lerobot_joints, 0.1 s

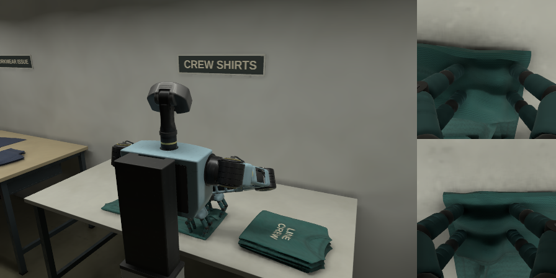R joints 66 20 -108 119 57 -80 19, 257 -14 21, 0 0 -100, 6 100 0, 52, tips 18 -34 131, 19 34 131, -19 34 131, -19 -34 131. L joints 76 6 -107 77 -101 69 -18, 440 -26 21, 0 0 -100, -6 -100 0, 51, tips 19 33 131, 19 -34 131, -19 -33 131, -19 34 131. Torso joints 742. Base. Camera -857 -566 865, 87 39 -30, 40 -92 -2
{"right_j1.pos": 65.8, "right_j2.pos": 20.3, "right_j3.pos": -108.1, "right_j4.pos": 118.8, "right_j5.pos": 56.7, "right_j6.pos": -79.7, "right_j7.pos": 18.5, "right_grip.pos": 46, "right_thumb_x.pos": 18.4, "right_thumb_y.pos": -34.0, "right_thumb_z.pos": 131.3, "right_index_x.pos": 18.6, "right_index_y.pos": 33.9, "right_index_z.pos": 131.1, "right_middle_x.pos": -18.6, "right_middle_y.pos": 33.7, "right_middle_z.pos": 131.2, "right_ring_x.pos": -18.6, "right_ring_y.pos": -33.8, "right_ring_z.pos": 131.2, "left_j1.pos": 75.8, "left_j2.pos": 6.3, "left_j3.pos": -106.7, "left_j4.pos": 77.0, "left_j5.pos": -100.8, "left_j6.pos": 69.4, "left_j7.pos": -18.4, "left_grip.pos": 46, "left_thumb_x.pos": 18.7, "left_thumb_y.pos": 33.5, "left_thumb_z.pos": 131.2, "left_index_x.pos": 18.6, "left_index_y.pos": -33.8, "left_index_z.pos": 131.3, "left_middle_x.pos": -18.6, "left_middle_y.pos": -33.5, "left_middle_z.pos": 131.1, "left_ring_x.pos": -18.6, "left_ring_y.pos": 33.7, "left_ring_z.pos": 131.0, "t1.pos": 741.7, "forward.pos": 0.0, "left.pos": 0.0, "turn_left.pos": 0.0}

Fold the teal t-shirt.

{"right_j1.pos": 65.5, "right_j2.pos": 20.3, "right_j3.pos": -108.4, "right_j4.pos": 118.4, "right_j5.pos": 56.3, "right_j6.pos": -79.3, "right_j7.pos": 18.4, "right_grip.pos": 47, "right_thumb_x.pos": 18.4, "right_thumb_y.pos": -33.7, "right_thumb_z.pos": 131.3, "right_index_x.pos": 18.6, "right_index_y.pos": 34.4, "right_index_z.pos": 131.1, "right_middle_x.pos": -18.6, "right_middle_y.pos": 33.7, "right_middle_z.pos": 131.3, "right_ring_x.pos": -18.6, "right_ring_y.pos": -34.4, "right_ring_z.pos": 131.2, "left_j1.pos": 75.3, "left_j2.pos": 6.0, "left_j3.pos": -106.9, "left_j4.pos": 76.3, "left_j5.pos": -101.1, "left_j6.pos": 68.9, "left_j7.pos": -18.6, "left_grip.pos": 46, "left_thumb_x.pos": 18.7, "left_thumb_y.pos": 33.1, "left_thumb_z.pos": 131.3, "left_index_x.pos": 18.6, "left_index_y.pos": -33.5, "left_index_z.pos": 131.3, "left_middle_x.pos": -18.6, "left_middle_y.pos": -33.0, "left_middle_z.pos": 131.2, "left_ring_x.pos": -18.6, "left_ring_y.pos": 33.5, "left_ring_z.pos": 131.1, "t1.pos": 741.7, "forward.pos": 0.0, "left.pos": -0.1, "turn_left.pos": 0.0}
